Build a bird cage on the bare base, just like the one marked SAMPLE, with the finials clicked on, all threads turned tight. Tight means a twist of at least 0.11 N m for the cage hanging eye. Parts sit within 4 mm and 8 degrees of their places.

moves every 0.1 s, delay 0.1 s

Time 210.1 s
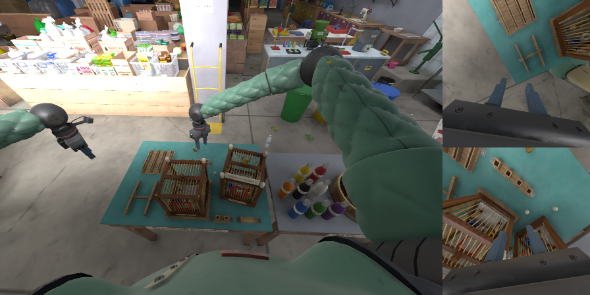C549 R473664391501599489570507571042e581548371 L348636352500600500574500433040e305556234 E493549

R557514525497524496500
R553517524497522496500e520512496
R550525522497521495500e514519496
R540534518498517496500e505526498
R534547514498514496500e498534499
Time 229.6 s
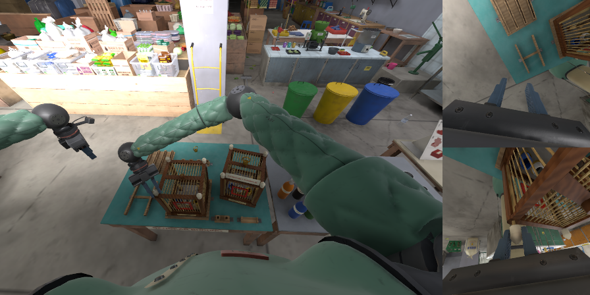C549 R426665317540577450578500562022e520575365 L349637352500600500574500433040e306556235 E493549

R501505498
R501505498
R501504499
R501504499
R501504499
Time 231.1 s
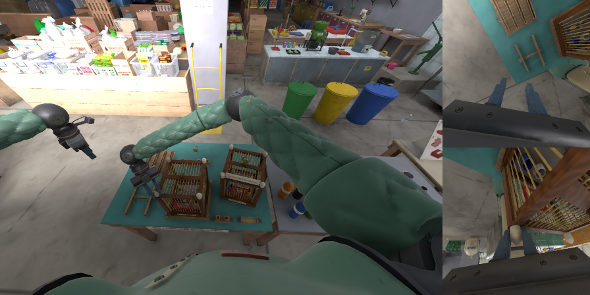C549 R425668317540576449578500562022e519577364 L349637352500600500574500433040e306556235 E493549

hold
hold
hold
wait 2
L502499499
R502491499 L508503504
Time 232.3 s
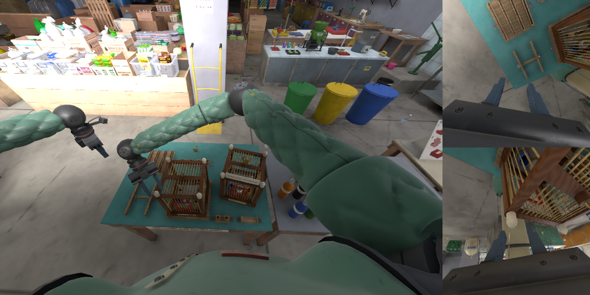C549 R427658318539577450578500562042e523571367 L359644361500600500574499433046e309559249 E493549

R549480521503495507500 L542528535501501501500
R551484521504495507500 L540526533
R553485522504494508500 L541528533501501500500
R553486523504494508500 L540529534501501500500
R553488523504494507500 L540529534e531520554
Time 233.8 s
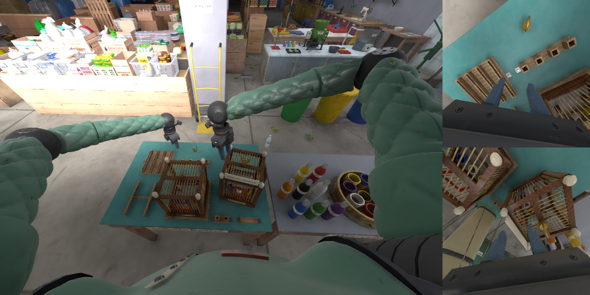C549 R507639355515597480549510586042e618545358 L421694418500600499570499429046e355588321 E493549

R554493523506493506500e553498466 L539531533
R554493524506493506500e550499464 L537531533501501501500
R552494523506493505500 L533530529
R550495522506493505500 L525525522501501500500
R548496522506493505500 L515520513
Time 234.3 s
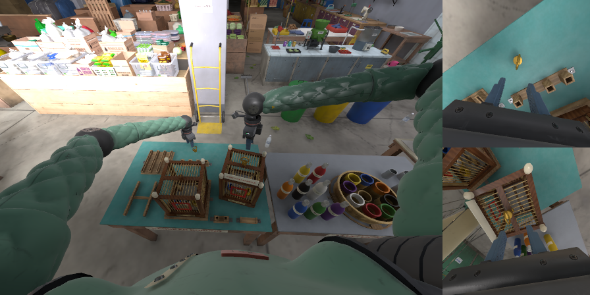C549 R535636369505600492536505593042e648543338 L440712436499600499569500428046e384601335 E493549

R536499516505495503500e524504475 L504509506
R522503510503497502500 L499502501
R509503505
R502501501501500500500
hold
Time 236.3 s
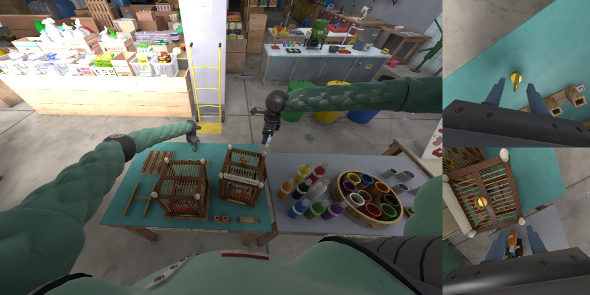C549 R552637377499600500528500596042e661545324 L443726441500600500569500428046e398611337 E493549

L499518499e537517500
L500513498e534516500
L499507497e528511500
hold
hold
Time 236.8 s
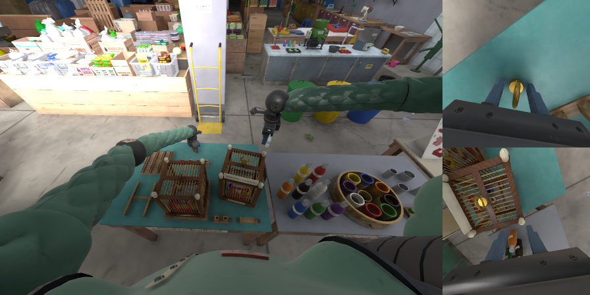C549 R552637377499600500528500596042e661545324 L443736441500600500569500427046e406616336 E493549

hold
L499498499501500500460
L499498499500500500460
L499497498500500500460
L500497498500500500462
hold
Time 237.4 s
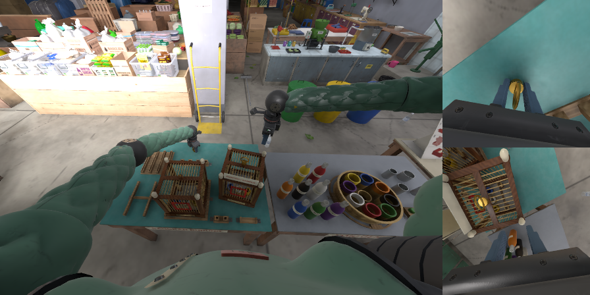C549 R552637377499600500528500596042e661545324 L443736441500600500569500427027e406616336 E493549

hold
hold
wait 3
L499495498
L499486498
L499474498
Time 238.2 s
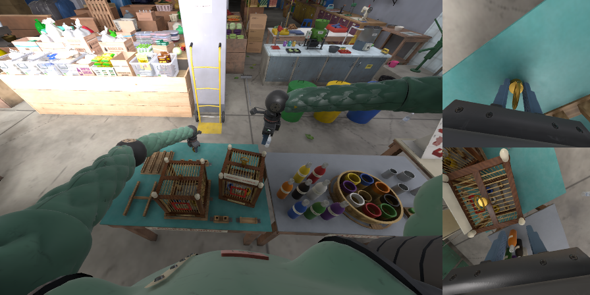C549 R552637377499600500528500596042e661545324 L443736441500600500569500428027e406616336 E493549

L499458495501501500500
L500447491500502500500e474474503
L499440485500504500500e469469503
L500440477499505499500e467470499
L500444470499507499500e466473495
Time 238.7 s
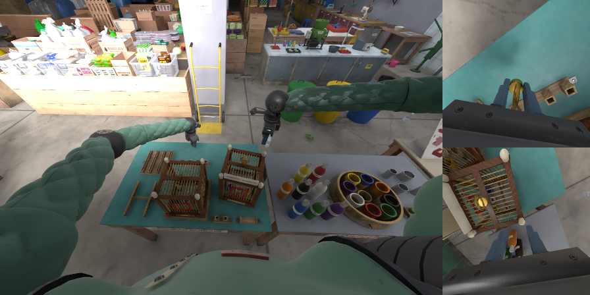C549 R552637377499600500528500596042e661545324 L443717438499600501567501426027e387602336 E493549

L501447466499509500500e468476492
L500451460499510500500e469476491
L500455456499511499500e470477489
L501457451499512499500e470478487
L501462448498513500500
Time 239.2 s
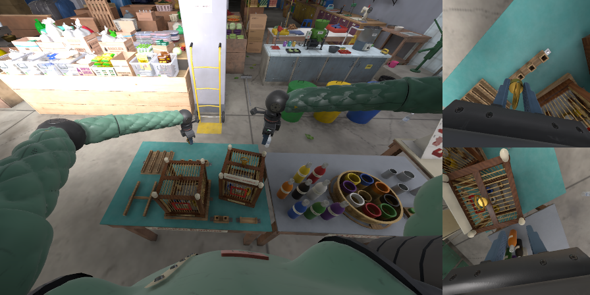C549 R552637377499600500528500596042e662545324 L444686419500600502553502415027e363585329 E493549

L501465445499514500500
L500468445499514500500
L500470443499514500500e478486484
L501472442499514500500e480485485
L501473441499515500500e481488484
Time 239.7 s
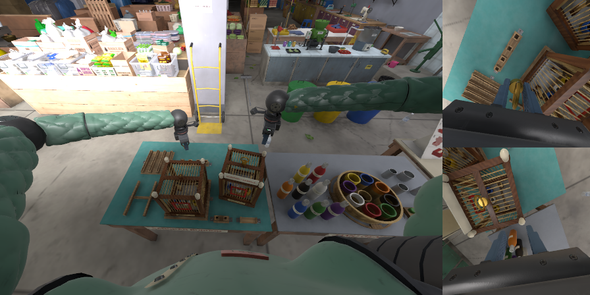C549 R552637378499600500528500596042e662545324 L445668390500600501530501405027e347575319 E493549

L501475441499515500500e483491484
L501477442499515500500e484489485
L501480440499515500500e485490485
L501486442499514500500
L500494447499513500500
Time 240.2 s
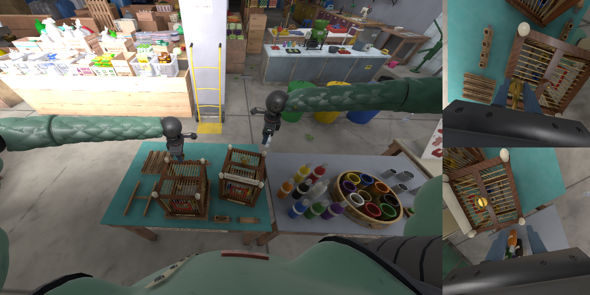C549 R552637378499600500528500596042e662545325 L447655359500600501503501400027e335568308 E493549

L500505463499510500500
L500511480499505500500
L500509492
hold
hold
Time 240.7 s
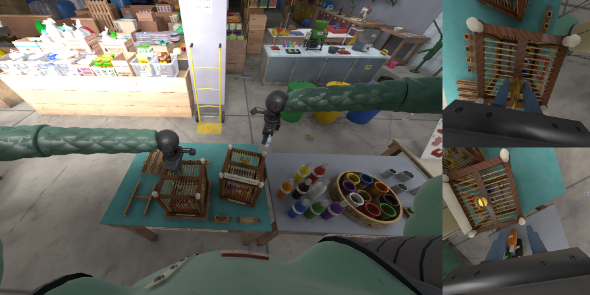C549 R552637378499600500528500596042e662545325 L447657343500600500489500401027e332570304 E493549

hold
hold
hold
L498499498
L497499498
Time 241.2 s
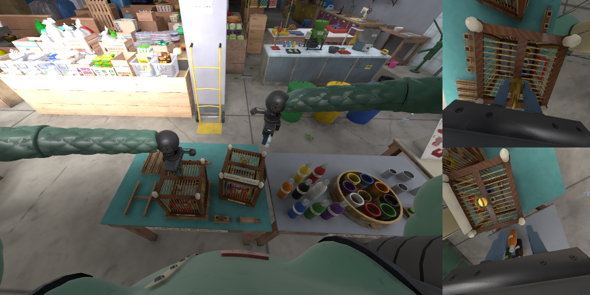C549 R552637378499600500528500596042e662545325 L447657343500600500489500401027e332570304 E493549

hold
L499499499
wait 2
L500500498
L501502498500501500500
L502503497
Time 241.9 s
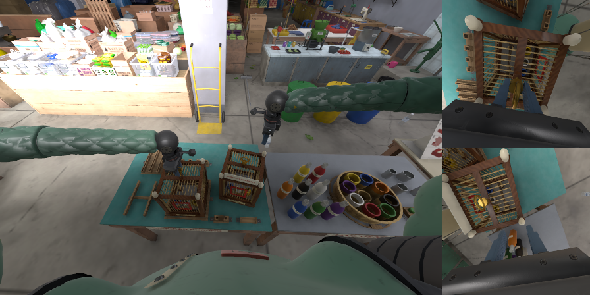C549 R552637378499600500528500596042e662545325 L447658343500600500489500401027e331570303 E493549

L501504498
L500504499
L499504499
L499504498
L499505498
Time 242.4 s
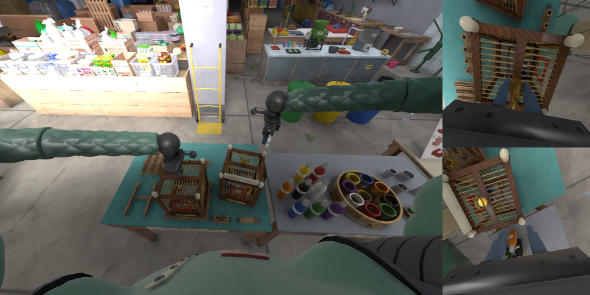C549 R552637378499600500528500596042e662545325 L447660342500600500488500401027e332571304 E493549

L499505499e505501505
L499505499
L499504499
L499503498
hold
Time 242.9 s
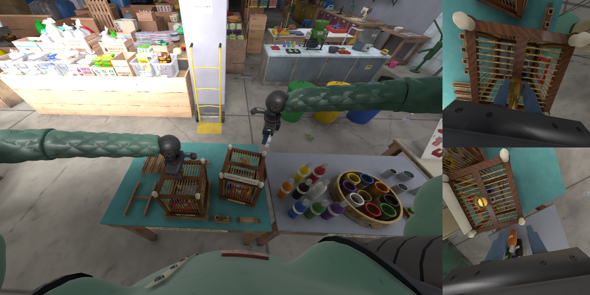C549 R552637378499600500528500596042e662545325 L447663342500600500488500401027e333572304 E493549

hold
L499501499500513500500
L499501499500526500500
L499501499500537500500
L499501498500545500500e505489508
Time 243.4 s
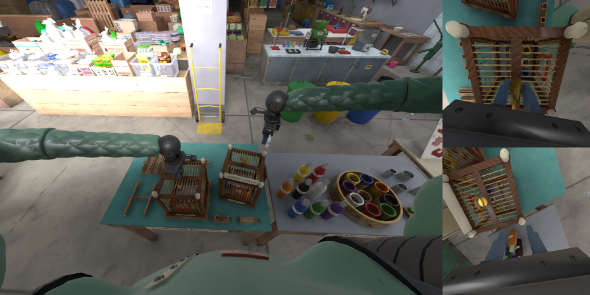C549 R552637378499600500528500596042e662545325 L447664342500600500470500405027e333571305 E493549

L500501498500549500500
L500501499500549500500e505487509
L499501499500550500500
L499501499500550500500
L499501498500550500500e507487509
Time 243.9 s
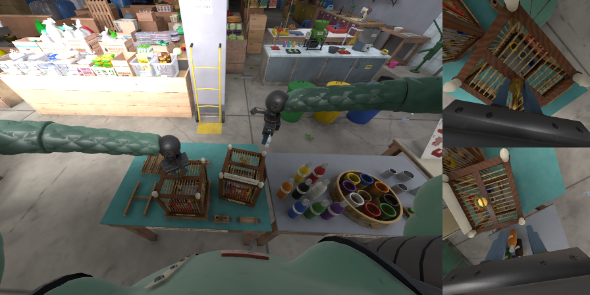C549 R552637378499600500528500596042e662545325 L447664343500600500407500462027e334564308 E493549

L500501498500550500500
L500501498500550500500
L499502499500550500500e507487509
L499502499500549500500
L500502498500549500500
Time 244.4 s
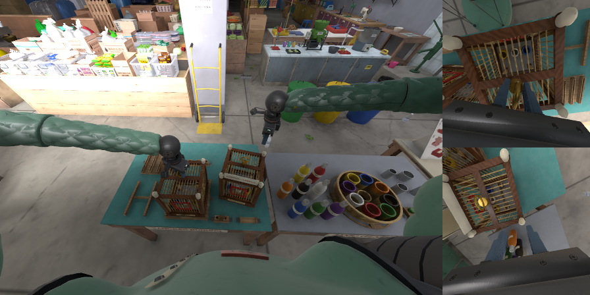C549 R552637378499600500528500596042e662545325 L447664342500600500414500551027e336556312 E493549

L500502498500541500500e507490509
L499502499500532500500
L499501498500518500500
hold
hold
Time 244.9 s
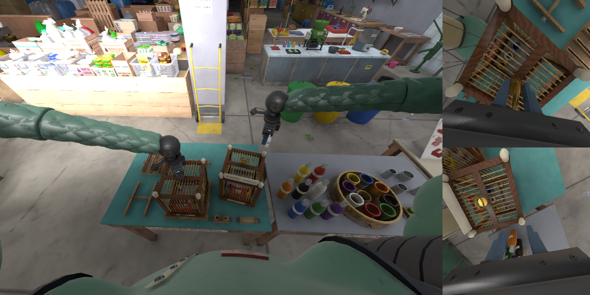C549 R552637378499600500528500596042e662545325 L447664342500600500463500593027e338551314 E493549

hold
L499499498
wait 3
L500499499500500500527
hold
hold
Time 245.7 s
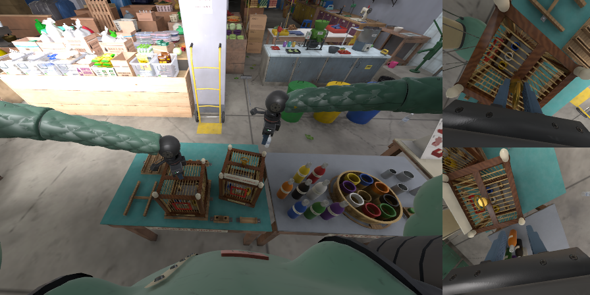C549 R552637378499600500528500596042e662545325 L447664342500600500464500593027e339551314 E493549

hold
hold
hold
hold
hold
L499499498500495500500
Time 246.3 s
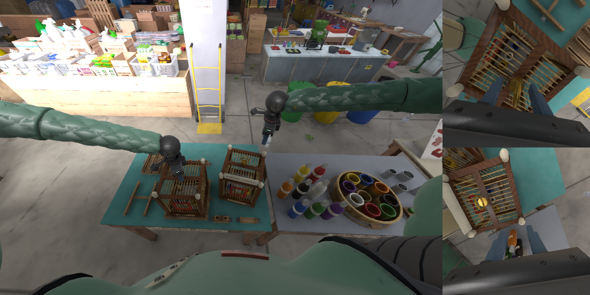C549 R552637378499600500528500596042e662545325 L447664342500600500464500593054e339551314 E493549

L499501498500483500500
L499501499500469500500
L499500499500456500500
L499500498500449500500e497517496
L499500499501446500500
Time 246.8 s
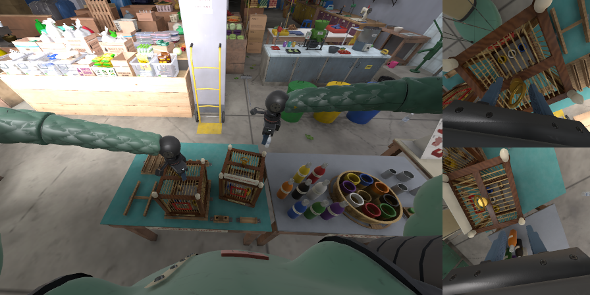C549 R552637378499600500528500596042e662545325 L447664342500600500421500562054e337555312 E493549

L500499499501446500500e497516496
L499499498500445500500
L499499499500446500500
L499499499500445500500e498515496
L499499499500445500500
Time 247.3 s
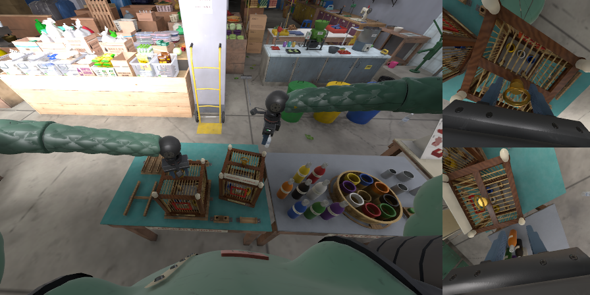C549 R552637378499600500528500596042e662545325 L447665342500600500403500475054e334564308 E493549

L499500498500445500500
L500499498501446500500e501516497
L500499498500446500500
L499499499500445500500
L499499499500446500500e500515496
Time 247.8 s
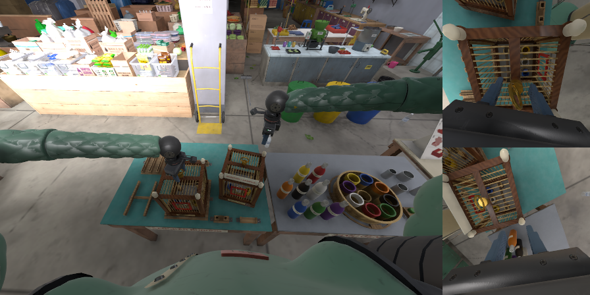C549 R552637378499600500528500596042e662545325 L447665342500600500480500402054e333572305 E493549

L499499499500446500500
L499499499500446500500
L499500498500449500500e501514496
L500500498500457500500
L500499499500469500500
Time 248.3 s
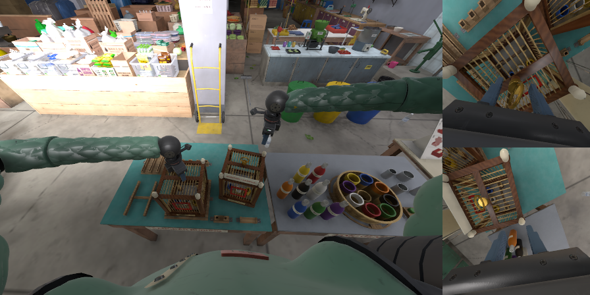C549 R552637378499600500528500596042e662545325 L447665342500600499570500429054e332580301 E493549

L499499499500484500500
hold
hold
L500499498500501500460
L500499498500500500460
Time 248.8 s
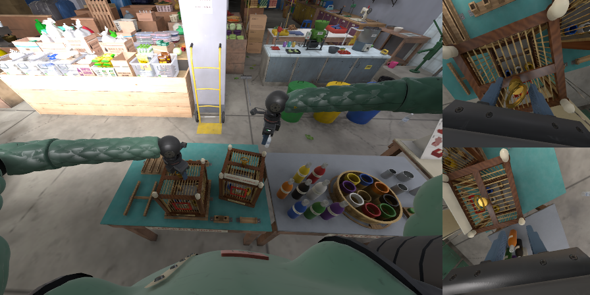C549 R552637378499600500528500596042e662545325 L447665342500600499584500445054e332582300 E493549

L500499499500500500460
L499499499500500500468
hold
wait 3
L500499498500501500500
L500499499500511500500
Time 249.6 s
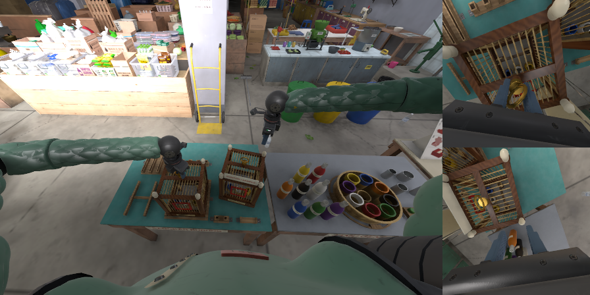C549 R552637378499600500528500596042e662545325 L447665342500600499584500445027e332582300 E493549

L499499499500525500500
L499499499500538500500e503489508
L499499499500548500500
L500499499500553500500e503485510
L499499498500553500500
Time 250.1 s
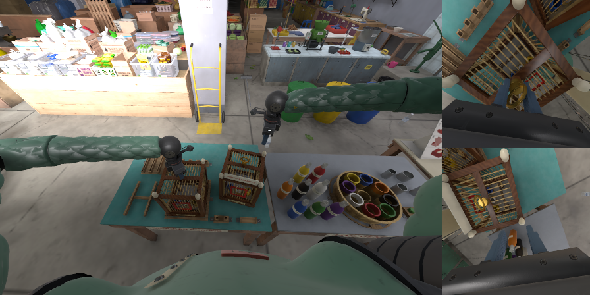C549 R552637378499600500528500596042e662545325 L447665342499600499543500410027e332578302 E493549

L499499498500555500500
L499499499500553500500e504485509
L499499499500554500500
L499499499500553500500
L500499498500554499500e506485509
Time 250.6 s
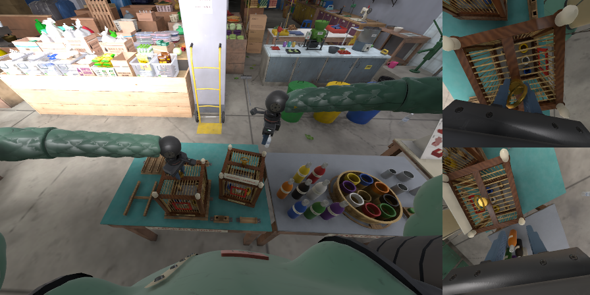C549 R552637378499600500528500596042e662545325 L447665342499600500446500416027e333570306 E493549

L500499499500553500500
L500499499500554500500
L499499498500554500500
L499499498500553500500e505485508
L499499499500554500500
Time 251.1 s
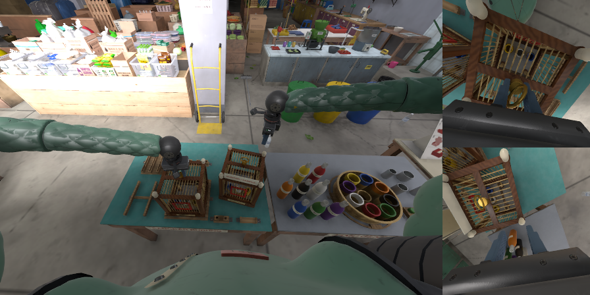C549 R552637378499600500528500596042e662545325 L447665342500600501400500501027e335562309 E493549

L499499499500554500500
L499499498499553500500e508484510
L499499499499546500500
L499499499500536500500
R499498499 L500499499500523500500
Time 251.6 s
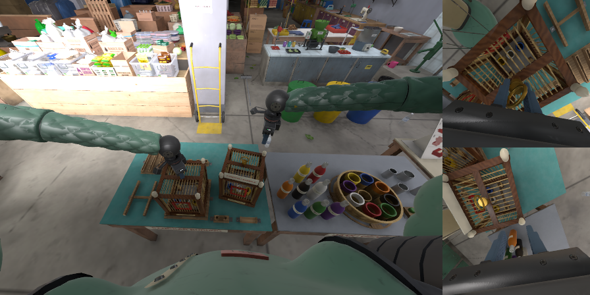C549 R552636378499600500528500596042e662545325 L447664342500600500445500583027e338552313 E493549

hold
L499499498
hold
hold
hold
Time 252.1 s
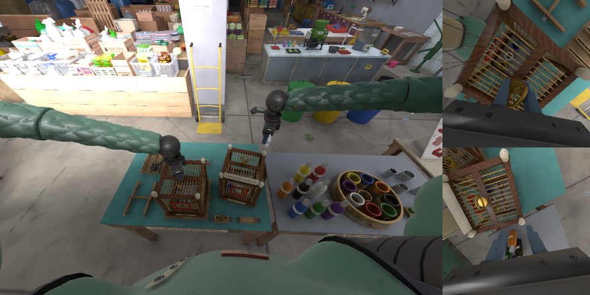C549 R552636378499600500528500596042e662545325 L447664342500600500463500593027e339551314 E493549

L500499499500500500527
hold
hold
hold
hold
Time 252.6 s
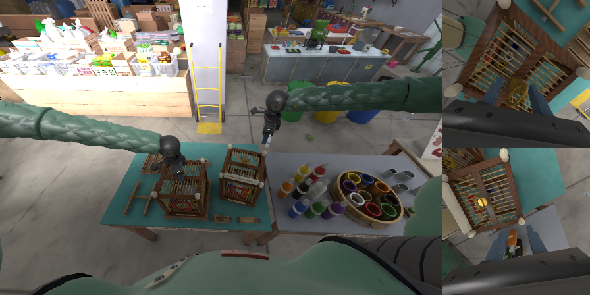C549 R552636378499600500528500596042e662545325 L447664342500600500463500593054e339551314 E493549

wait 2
L499499498500490500500
Re495502506 L499499498500477500500e500506500
L499499499500464500500
L499499499500454500500
L499500498500451500500
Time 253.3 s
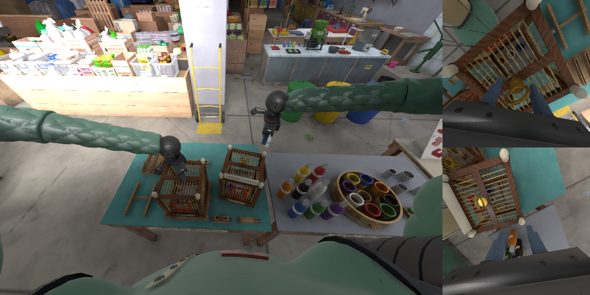C549 R552637378499600500528500596042e662546325 L447665342500600500429500570054e338554313 E493549

L499499499501450500500e497515496
L499499499501449500500
L499499498500449500500
L499499498500448500500e498515496
L499499499500449500500
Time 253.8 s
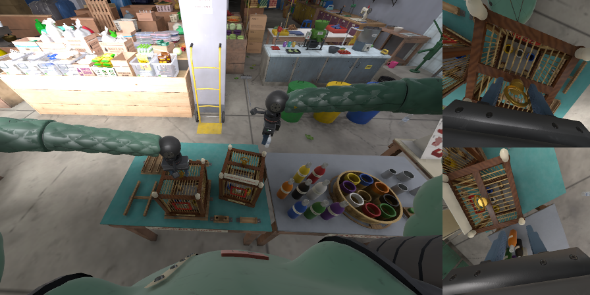C549 R552637378499600500528500596042e662546325 L447665342500600500402500482054e335563309 E493549

L499499499500450500500
L499500498500450500500e501516497
L500499499501449500500
L500499499501449500500
L499500498500449500500e500513497
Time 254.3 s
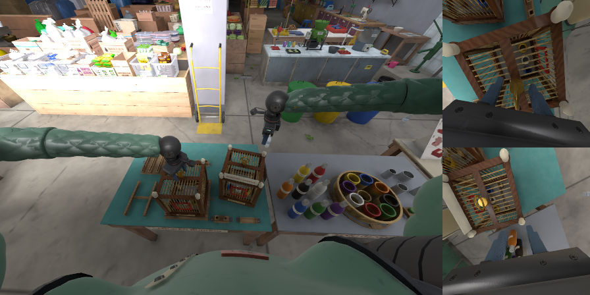C549 R552637378499600500528500596042e662546325 L447665342500600500457500409054e333570306 E493549

L499499498500450500500
L499499499500455500500
L499499499500464500500
L499499499500479500500
hold
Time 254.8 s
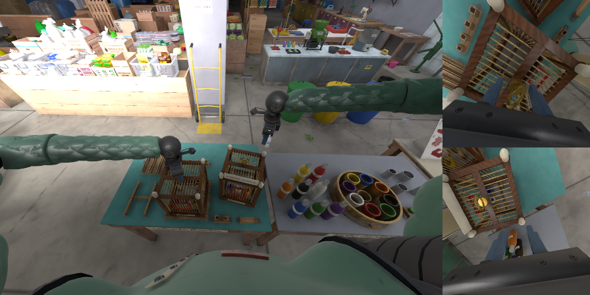C549 R552637378499600500528500596042e662546325 L447665342500600500535500406054e332577302 E493549

L500499499500499500500
hold
L499499498500500500460
L499499498500500500460
L499499499500500500460
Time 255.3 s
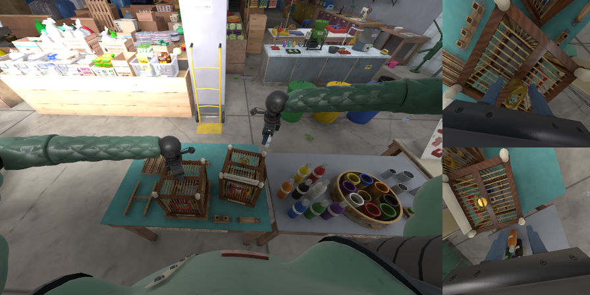C549 R552637378499600500528500596042e662546325 L447665342499600500538500407054e332578302 E493549

hold
L500499499500500500469
hold
hold
L499499498
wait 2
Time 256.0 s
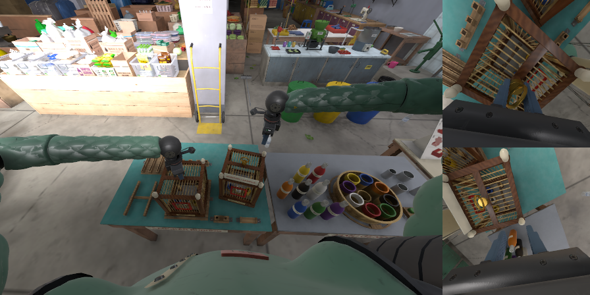C549 R552637378499600500528500596042e662546325 L447665342499600500538500407027e332578302 E493549

L499499499500501500500
L499499499500511500500
L499499499500523500500e503493506
L500499499500536500500
L500499499500545500500e504487509
L499499499500549500500
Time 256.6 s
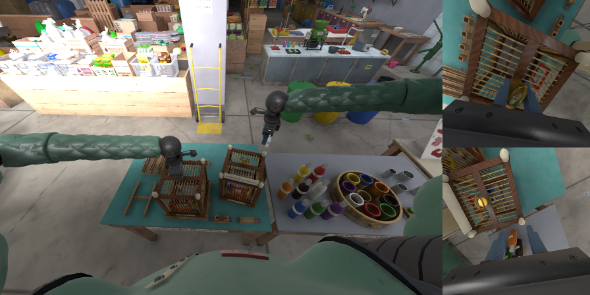C549 R552637378499600500528500596042e662546325 L447665342499600500506500400027e333575304 E493549

L499499499500551499500
L499499498500551499500e503486507
L499499498500550500500
L499499499500551500500
L500499499500551500500e507486510
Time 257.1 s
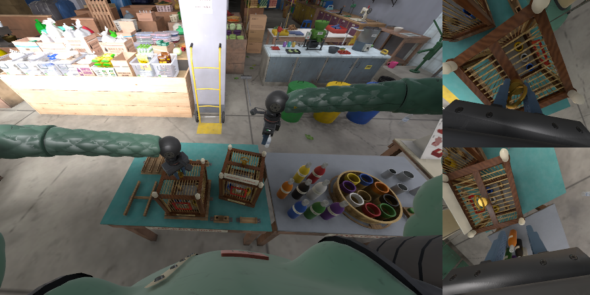C549 R552637378499600500528500596042e662546325 L447665342500600500429500430027e334568307 E493549

L500499499500550500500
L499499499500551500500
L499499498500551500500e505485508
L499499498500551500500
L499499499500551500500
